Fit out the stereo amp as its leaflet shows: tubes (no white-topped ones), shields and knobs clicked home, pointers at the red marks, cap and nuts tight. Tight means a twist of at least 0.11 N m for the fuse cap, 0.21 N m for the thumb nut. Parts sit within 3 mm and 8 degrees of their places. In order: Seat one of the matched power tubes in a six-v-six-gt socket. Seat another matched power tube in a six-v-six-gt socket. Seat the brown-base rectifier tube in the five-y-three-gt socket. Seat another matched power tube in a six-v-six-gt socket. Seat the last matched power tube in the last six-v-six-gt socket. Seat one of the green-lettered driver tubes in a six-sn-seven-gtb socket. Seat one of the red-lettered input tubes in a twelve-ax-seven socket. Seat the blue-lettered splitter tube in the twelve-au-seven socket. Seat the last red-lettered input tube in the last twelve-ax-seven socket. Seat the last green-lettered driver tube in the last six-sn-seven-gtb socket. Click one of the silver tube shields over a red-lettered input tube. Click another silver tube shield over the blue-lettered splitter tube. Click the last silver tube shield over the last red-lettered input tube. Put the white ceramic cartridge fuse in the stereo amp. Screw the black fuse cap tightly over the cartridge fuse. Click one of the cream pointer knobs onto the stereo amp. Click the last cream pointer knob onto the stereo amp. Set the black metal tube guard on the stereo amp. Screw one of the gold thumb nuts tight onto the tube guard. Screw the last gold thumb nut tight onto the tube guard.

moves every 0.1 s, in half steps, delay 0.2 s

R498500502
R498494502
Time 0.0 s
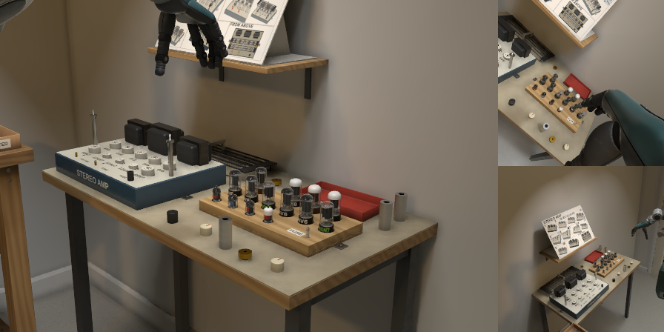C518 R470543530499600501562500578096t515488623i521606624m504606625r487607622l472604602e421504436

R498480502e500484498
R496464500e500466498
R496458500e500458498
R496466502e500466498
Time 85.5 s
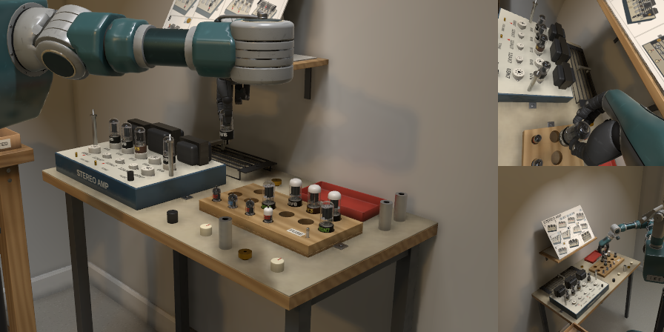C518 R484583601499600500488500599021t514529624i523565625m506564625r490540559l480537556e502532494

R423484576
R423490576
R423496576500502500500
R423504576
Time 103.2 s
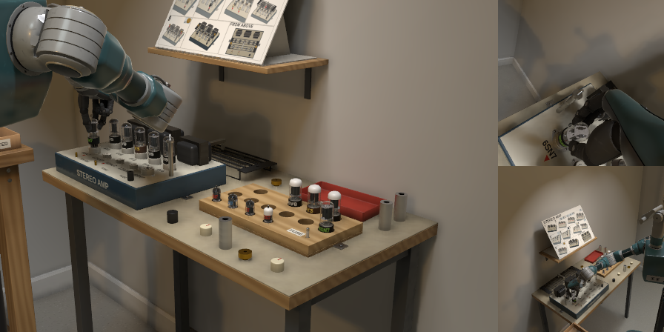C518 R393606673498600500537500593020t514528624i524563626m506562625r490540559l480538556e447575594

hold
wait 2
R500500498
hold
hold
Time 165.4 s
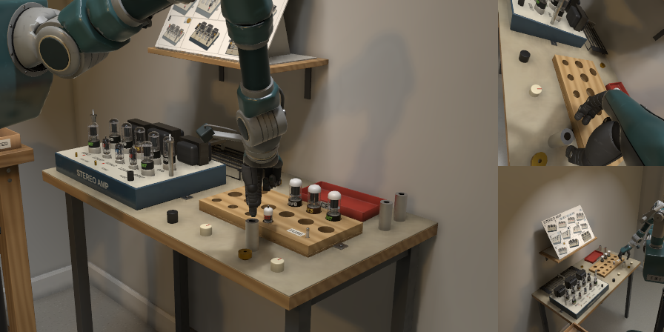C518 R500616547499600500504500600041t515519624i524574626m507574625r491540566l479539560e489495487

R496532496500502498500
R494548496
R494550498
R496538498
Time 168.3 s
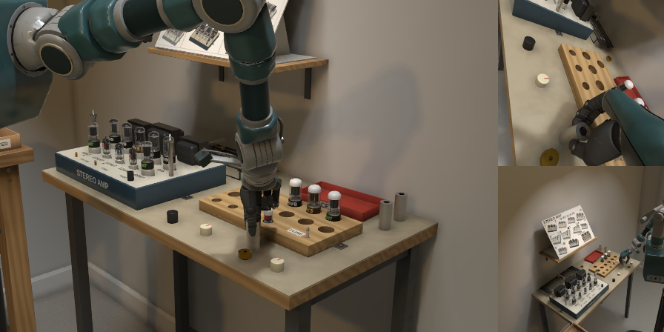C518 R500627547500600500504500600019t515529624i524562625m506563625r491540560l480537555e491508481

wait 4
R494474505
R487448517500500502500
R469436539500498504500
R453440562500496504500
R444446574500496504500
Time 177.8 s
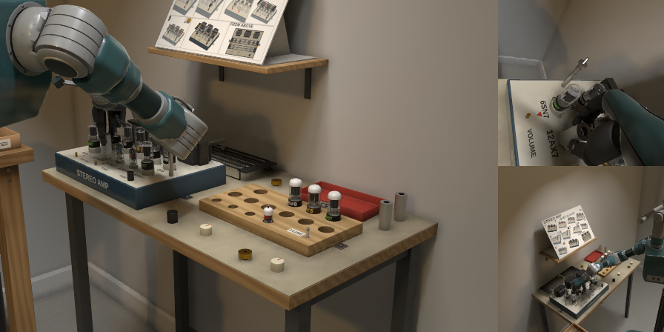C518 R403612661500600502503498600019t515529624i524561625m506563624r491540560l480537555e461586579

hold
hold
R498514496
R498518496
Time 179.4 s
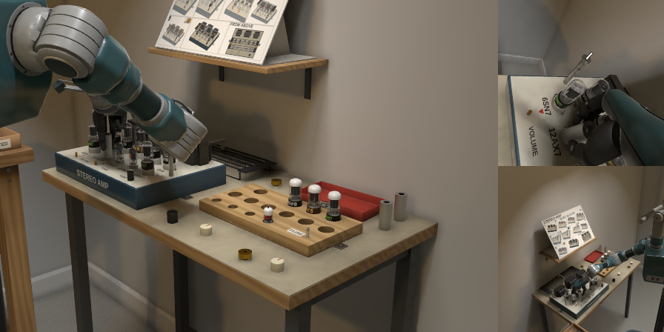C518 R403615661500600501503499600023t517526625i524563625m506565624r491540560l480537555e461587578

R498460500t499496500i499508500m501504501l499501503
R496460500t499499500i499502500r500500502
R496460500t499500500i500499500l500501502
R496466496r500500502
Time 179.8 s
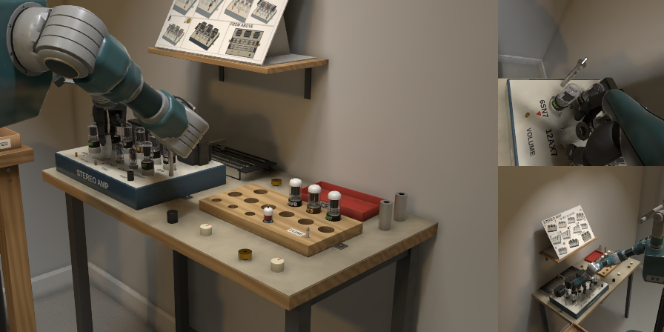C518 R403610661500600501503499600038t516521625i524574625m506573625r491540561l479537557e462585580

R498478482r500500502l500501501
R499494468498500500500
R499508468r499500502
R498514476r499501501
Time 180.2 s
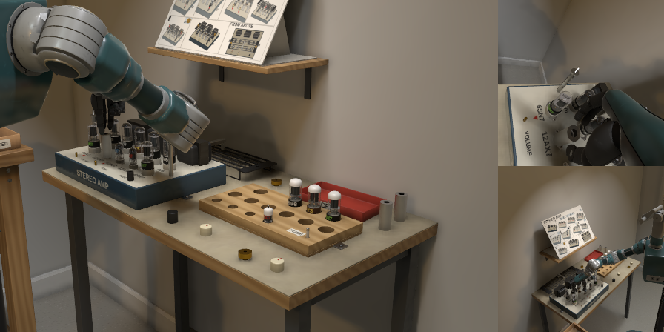C518 R403603659500600501503499600038t515520625i524573625m507573625r491539564l479538559e462583581

Rr500501501
hold
R496500500
hold
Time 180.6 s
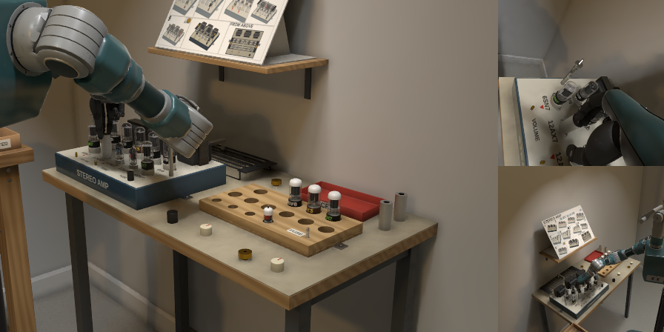C518 R403605654500600500503500600038t515520625i524573625m507573625r490540566l478539559e464585578

hold
R498504498
R498508498
R498512498
R498516498m499501500
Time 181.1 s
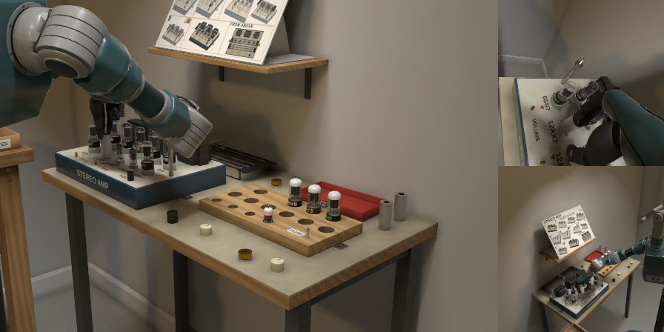C518 R403605654500600500503500600038t515520625i524573625m507572625r490540566l478539559e464585578

R498520498
R498522498i500501501
Rm500503501
Rm500503502
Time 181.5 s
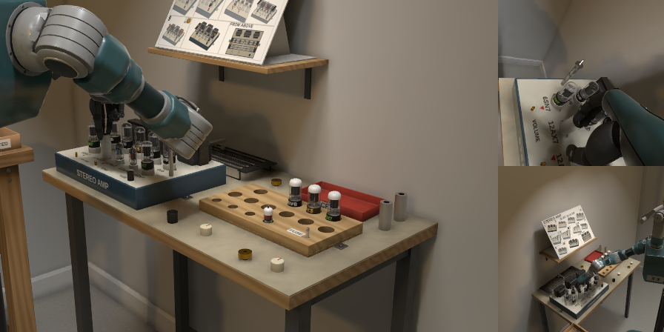C518 R403606654500600502503498600037t515520625i524572625m506571624r490540566l478539559e464585578

Ri501503501m500504502
hold
Rt500499500i501505501m501506502
R498510496i501506501m501506502
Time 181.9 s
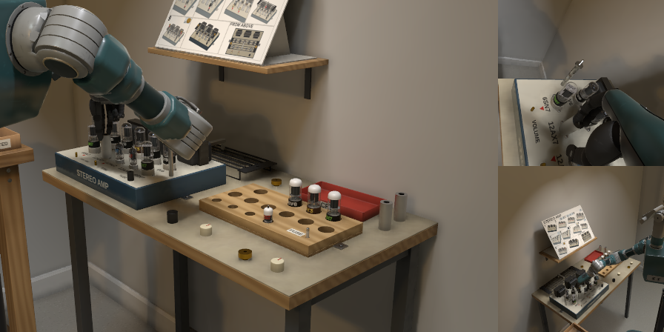C518 R403606655499600502503498600036t515520625i523571625m506571624r490540566l478539559e464585577

R498500496m501507502
R498500498i500505501
R498496498i500504501
R507478493m500505501
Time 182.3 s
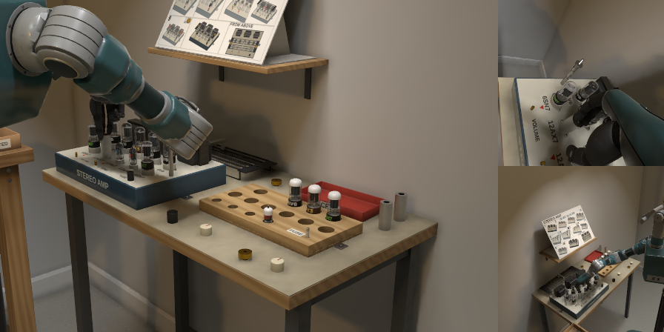C518 R403605654500600501503499600039t515520625i524574625m506574625r490540566l478539559e464585578

R521456486i500499500e522478502
R549448472500502498500i500497499m500497499e543474486
R572456458500502496500
R584466451498502496500m500496499
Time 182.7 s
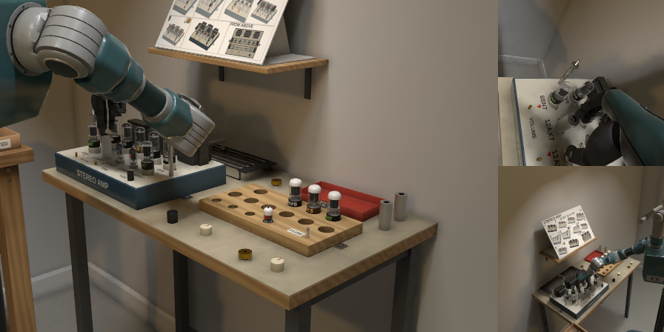C518 R406601653500600500503500600044t515520625i524577626m507579626r490540566l478539559e466583578

R587476449498502496500
R589482449498502496500
R589486449498502496500
R589490449500502496500
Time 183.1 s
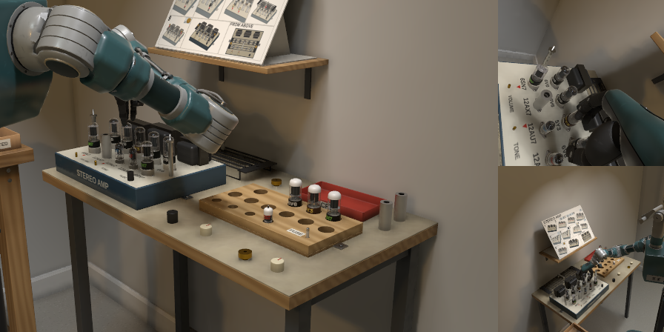C518 R421594645502600500505500600041t515519625i524575625m507575625r490540566l478539559e479579568

R591492447500502496500e556472410
R591494447498502496500e554466406
R591498449498502496500e546462404
R591502449498502496500
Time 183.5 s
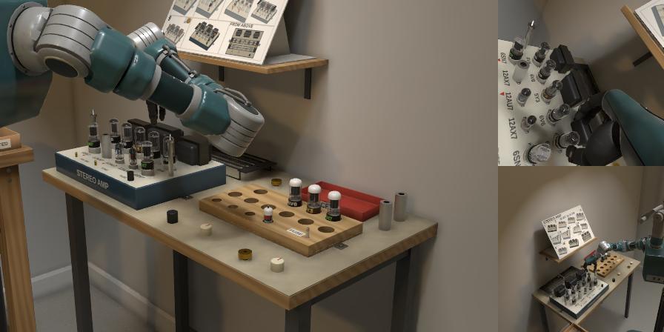C518 R444591633505600500506499600041t515519625i524575625m507574625r490540566l478539559e492575550

R591502449500502496500
R591504449500502496500
R590506451500502496500
R590510451498502496500
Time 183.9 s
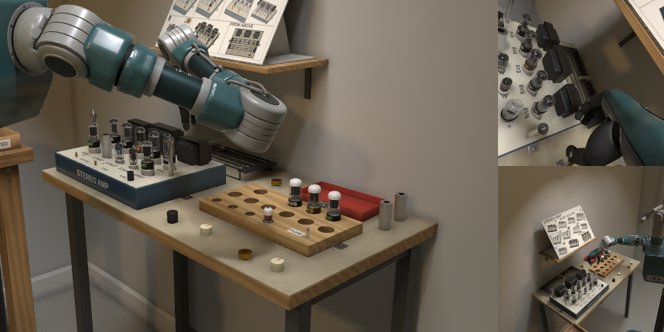C518 R465592622507600500508500600041t515519625i524575625m507574625r490540566l478539559e501566529

R590510451498502496500
R590510451
R590512451500502496500
R590514453
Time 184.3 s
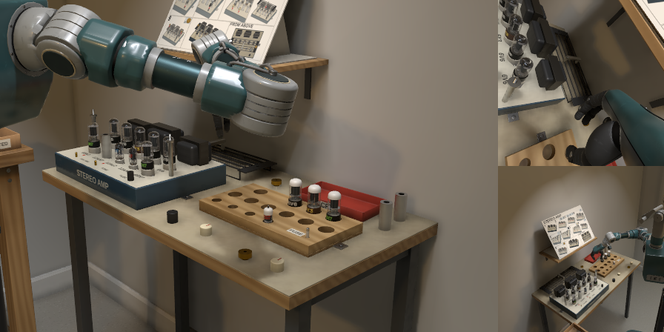C518 R485594612510599499509500600041t515519625i524575625m507574625r490540566l478539559e504553509

R590512453
R592514454500500496500
R592514454500502496500
R592516454
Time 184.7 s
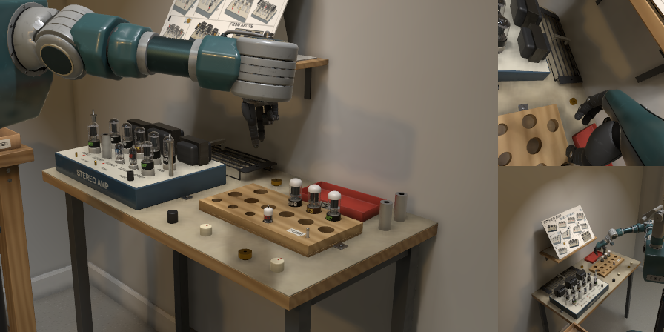C518 R503597603511599499510500599040t515519625i524575625m507574625r490540566l478539559e503537496

R592514456500502496500
R592516456
R592516456
R592518454498500498500
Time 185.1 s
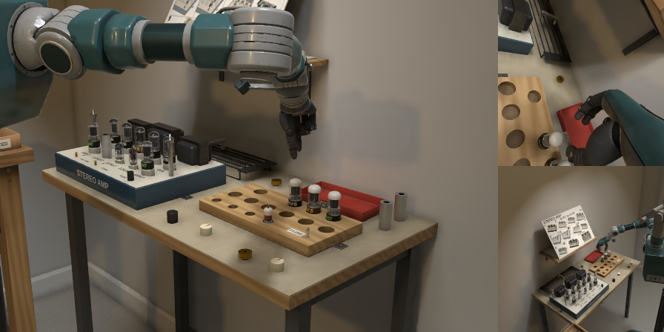C518 R526601592513599499511500599040t515519625i524575625m507574625r490540566l478539559e501528492

R590518455498502496500
R590520455
R590522455
R588524457500500496500
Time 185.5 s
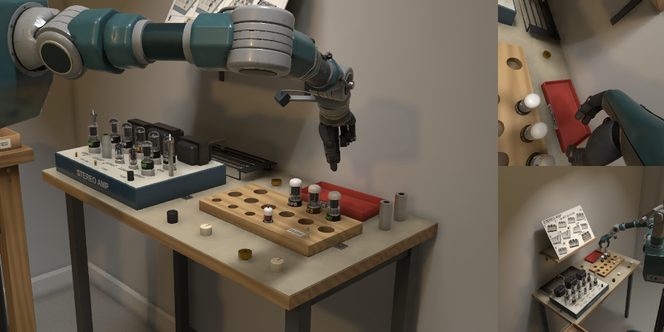C518 R547605583515599498512500599040t515519625i524575625m507574625r490540566l478539559e501529492

R582528461
R559532469
R534532481498502498500
R513520491
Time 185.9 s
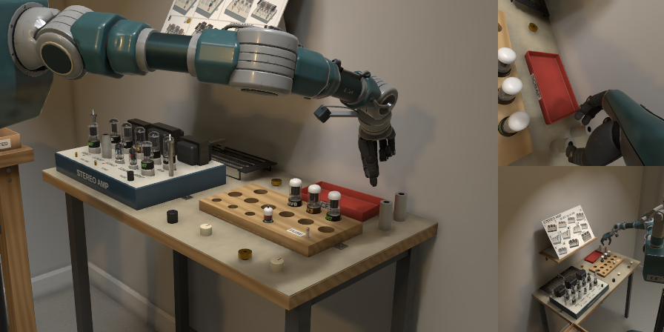C518 R567611575516599498513500599040t515519625i524575625m507574625r490540566l478539559e502538496

hold
R498498498
hold
hold
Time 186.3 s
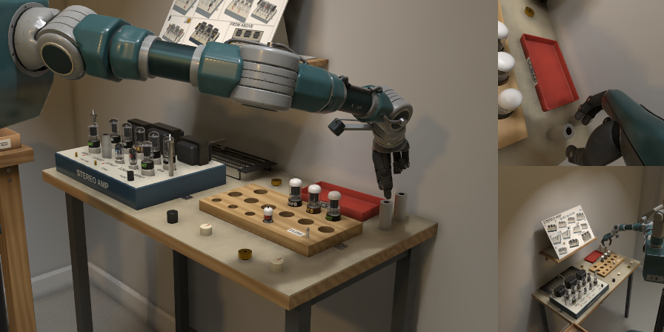C518 R572616572517599498513500599040t515519625i524575625m507574625r490540566l478539559e503543499

hold
hold
R496496500
R496494500
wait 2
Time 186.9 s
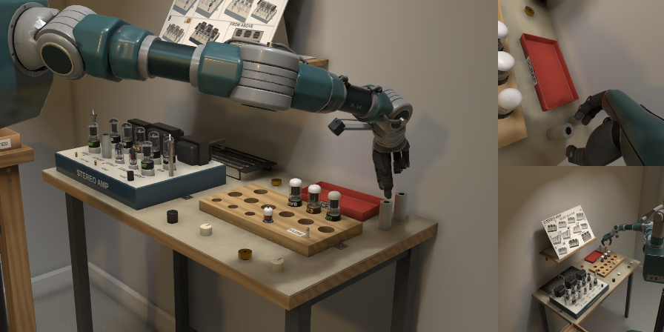C518 R572616572517599498513500599040t515519625i524575625m507574625r490540566l478539559e503543499

hold
R498512504500492500500
R501528508500486500500
R501542508500486500500
R500544504500490498500
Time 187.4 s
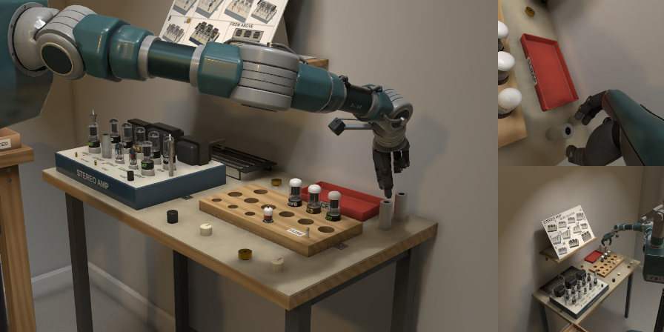C518 R573616573517598498511500599040t515519625i524575625m507574625r490540566l478539559e503544499

R496536502
R496526498500498500500
R496514498
R496504500
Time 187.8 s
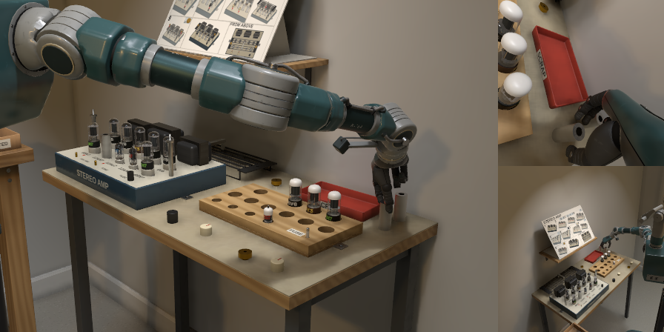C518 R573624574518598499504500600040t515519625i524575625m507574625r490540566l478539559e503552504

hold
hold
Rt500505500i500495500m500495500
hold
Rt500505500i500495500m500495500
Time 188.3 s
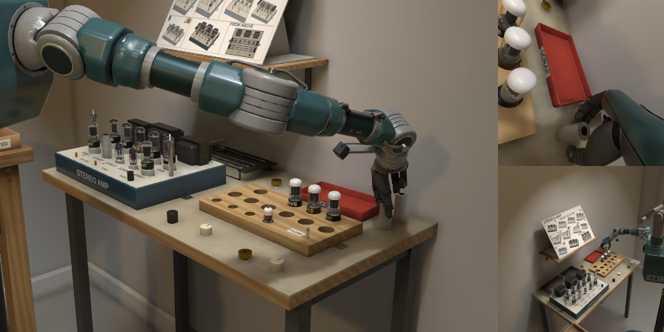C518 R573627574517599499503500600040t515520625i524574625m507574625r490540566l478539559e503554505

Rt500505500i500495500m500495500
Rt500505500i500495500m500495500
Rt500505500i500495500m500495500
Rt500505500i500495500m500495500
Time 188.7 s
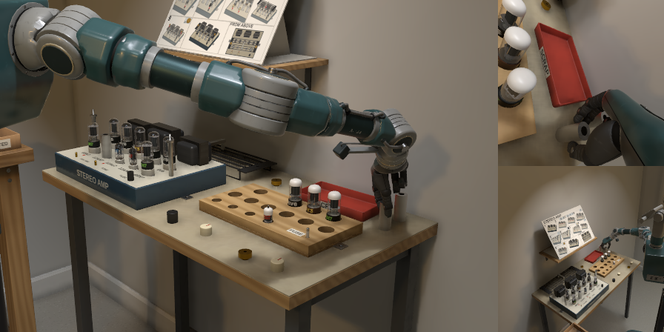C518 R573627574517599499503500600026t515526625i524567625m507567625r490540566l478539559e503554505

Rt500502500i499499500m500499500
Rt501513496i499494498m499495497r500500499l500500499
Rt502525491i498489496m499490495r500500497l501500497
Rt503531487i498485494m499486493
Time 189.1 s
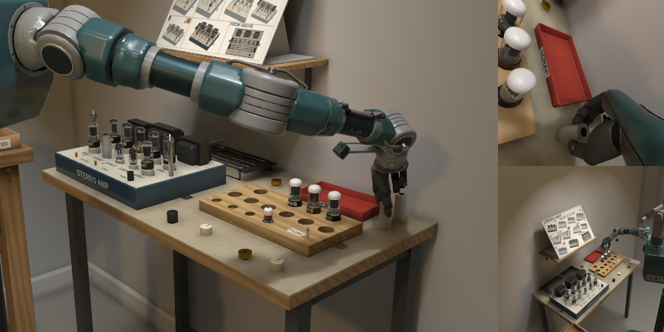C518 R573627574517599499503500600022t515528625i524565626m507564626r490540566l478539559e503554505

Rr500500497l501501497
Ri497483495m500485494r500500497
Rl500500498
Rr500500497l500500498
